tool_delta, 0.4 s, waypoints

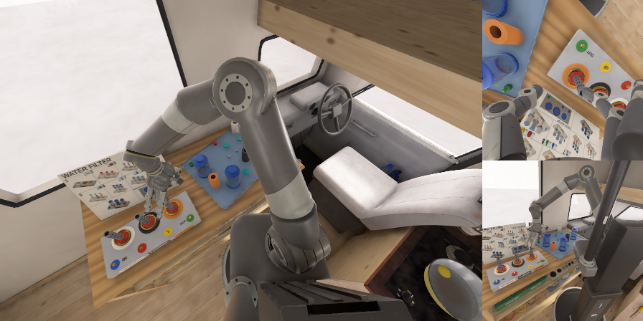R -316 687 293, -1 100 -1, -37 -1 -93, 75, tips 0 -50 176, 30 124 157, 0 48 178, -30 124 158. Base. Camera 897, 0 84 55, 100 0 0

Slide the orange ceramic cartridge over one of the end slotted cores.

R571382544501501500500t500500500i500500500m500500500r500501499 B500500500
